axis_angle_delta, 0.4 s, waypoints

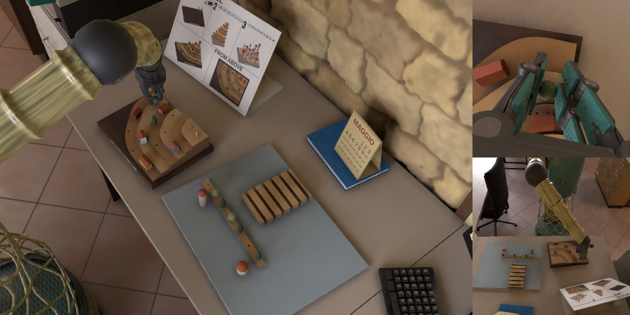R 750 181 80, 3 24 -97, 100 0 3, 21. Base. Camera 427 -886 1217, 30 51 -81, 86 -51 0

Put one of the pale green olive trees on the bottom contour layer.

position: 0.0 0.0 -0.5; rotation: -0.52 -0.85 0.01 0.5; gripper: 3.6
base: 0.0 0.0 0.0
